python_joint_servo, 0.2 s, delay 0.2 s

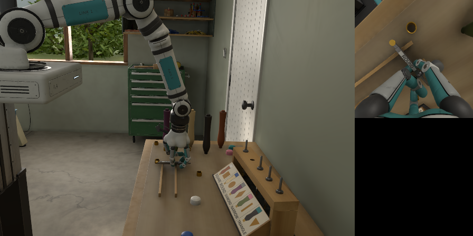R joints -29 68 90 24 24 7, 503 296 892, -9 14 -99, 100 2 -8, 54, tips 0 28 100, 10 -3 149, 23 31 146, -23 31 146, -11 -3 149. Torso joints 938. Base. Camera 494 -889 1418, 1 96 -27, 100 -1 3
arm.servo_j([-0.510, 1.187, 1.569, 0.413, 0.422, 0.116])
arm.gripper.move(0.054)
arm.move_thumb(0.000, 0.028, 0.100)
arm.move_index(0.010, -0.003, 0.149)
arm.move_middle(0.023, 0.031, 0.146)
arm.move_ring(-0.023, 0.031, 0.146)
arm.move_little(-0.011, -0.003, 0.149)
torso.move(0.938)
base.move(0.000, 0.000, 0.000)

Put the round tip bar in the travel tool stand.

arm.servo_j([-0.486, 1.019, 1.719, 0.368, 0.298, 0.128])
arm.move_index(-0.003, -0.001, 0.142)
arm.move_middle(0.023, 0.032, 0.147)
arm.move_ring(-0.023, 0.032, 0.147)
arm.move_little(0.000, -0.002, 0.143)
